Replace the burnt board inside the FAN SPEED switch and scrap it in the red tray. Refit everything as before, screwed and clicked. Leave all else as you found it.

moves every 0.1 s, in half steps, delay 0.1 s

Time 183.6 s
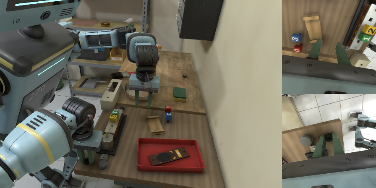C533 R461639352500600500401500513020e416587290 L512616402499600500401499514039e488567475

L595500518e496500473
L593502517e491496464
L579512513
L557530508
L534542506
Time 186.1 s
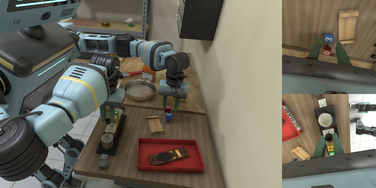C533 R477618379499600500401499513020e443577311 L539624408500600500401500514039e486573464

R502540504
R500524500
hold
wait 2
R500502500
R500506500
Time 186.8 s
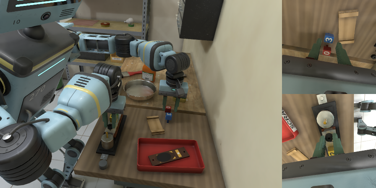C533 R478623380500600500401500513020e443580312 L539624408500600500401500514039e486573464

R500508500e500496500
R500508500
R500508500 L500500500
R500510500
R500510500
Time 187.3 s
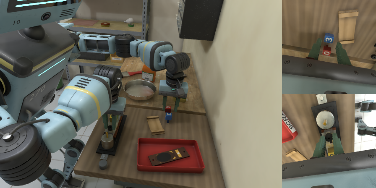C533 R478626380500600500401500513020e443581311 L539624408500600500401500514039e486573464

R500510500
R500510500
R500500500
hold
hold
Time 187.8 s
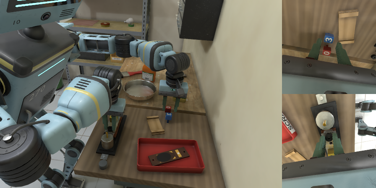C533 R478626380500600500401500513020e443581311 L539624408500600500401500514039e487574464

hold
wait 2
R500500500500506500500
R500500500500544500500
R500500500500582500500
R500500500500598500500
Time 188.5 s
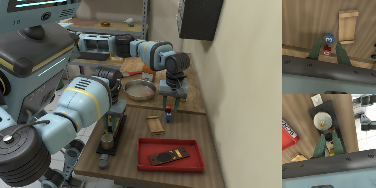C533 R478626380500600500410500543020e443581311 L539624408500600500401500514039e486573464

R500500500499602498500e500494500
R500500500499604498500
R500500500500604500500
R500502500500602500500e501496502
R500502500498602501500
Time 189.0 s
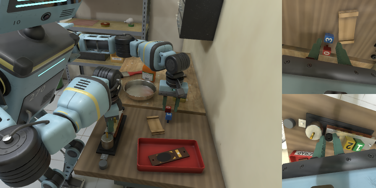C533 R478626380500600500485500599020e443580311 L539624408500600500401500514039e487574464

R500502500500604500500
R500502500500604500500
R500502500500602500500e501494502
R500502500500602500500
R500502500499602498500
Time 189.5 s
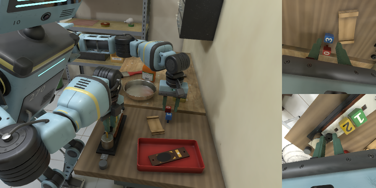C533 R478626380500600501574500568020e443580311 L539624408500600500401500514039e487574464

R500502500498602501500
R500502500500604500500e501496502
R500502500500596500500
R500502500500560500500
hold
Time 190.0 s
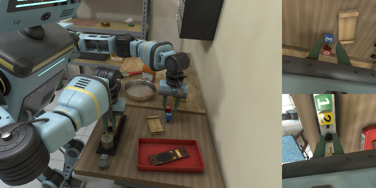C533 R478626380500600500600500490020e443579311 L539624408500600500401500514039e487574464

hold
hold
R500502500500500500510
R500502500500500500509
hold
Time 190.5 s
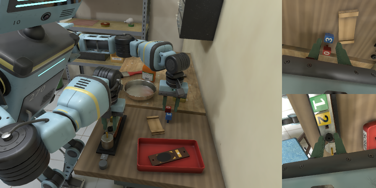C533 R478627380500600500599500488029e443580311 L539624408500600500401500514039e487574464

hold
R500498500500474500500
R500498500500430500500
R500500500500402500500e500498500
R500500500500394500500
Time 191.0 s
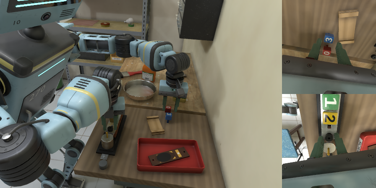C533 R478626380500600500595500533029e443580311 L539624408500600500401500514039e487574464

R500500500500392500500
R500500500501390502500
R500500500501390502500e500500500
R500500500500392500500
R500500500500392500500
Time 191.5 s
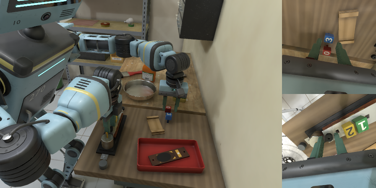C533 R478626380500600500521500598029e443580311 L539624408500600500401500514039e487573464

R500502500500392500500e500500500
R500500500500392500500
R500500500501392502500
R500500500501392502500
R500500500500392500500e500498500
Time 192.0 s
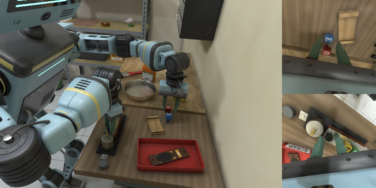C533 R478626380499600500427499568029e443581311 L539624408500600500401500514039e486574464

R500500500500392500500
R500500500500392500500
R500500500500392500500
R500500500502390499500e501498502
R500500500501390502500
